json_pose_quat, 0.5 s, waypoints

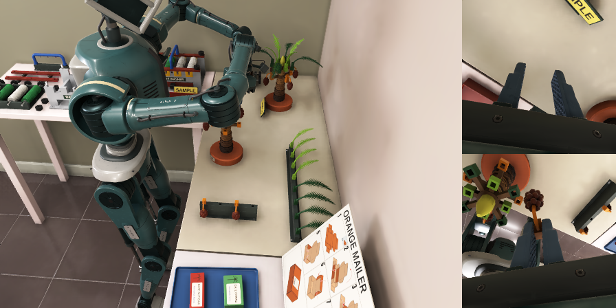R 375 34 1139, -12 -11 -99, 67 -74 0, 10. L 379 415 1010, 0 1 -100, 45 -89 -1, 35. Base. Camera 429 -978 1823, -5 75 -66, 100 7 0
{"right": {"position": [0.375, 0.034, 1.139], "rotation": [0.030, 0.930, 0.359, -0.075], "gripper": 0.010}, "left": {"position": [0.379, 0.415, 1.010], "rotation": [0.005, -0.973, -0.232, 0.000], "gripper": 0.035}, "base": [0.000, 0.000, 0.000]}

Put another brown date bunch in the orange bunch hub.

{"right": {"position": [0.351, 0.119, 1.167], "rotation": [0.048, 0.738, 0.671, -0.052], "gripper": 0.000}, "left": {"position": [0.379, 0.414, 1.011], "rotation": [0.001, -0.973, -0.233, -0.004], "gripper": 0.034}, "base": [0.000, 0.001, 0.001]}
